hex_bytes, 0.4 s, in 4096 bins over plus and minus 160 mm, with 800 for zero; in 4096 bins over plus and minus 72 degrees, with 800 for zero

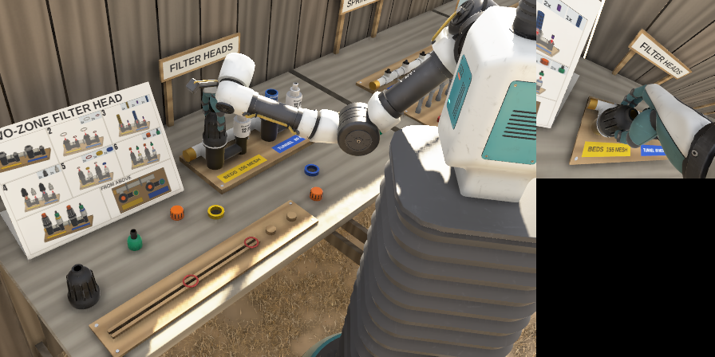R -89 818 1191, 1 100 0, -43 1 90, 47, tips 12 15 124, 24 77 125, 5 77 126, -10 42 56, -22 41 51. Base. Camera 987, 4 65 76, 100 -6 0

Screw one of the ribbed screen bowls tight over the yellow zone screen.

7FC8067E97FF7FF7A069D77867783F82F8E181880F8E18288127FD805800800800800800800
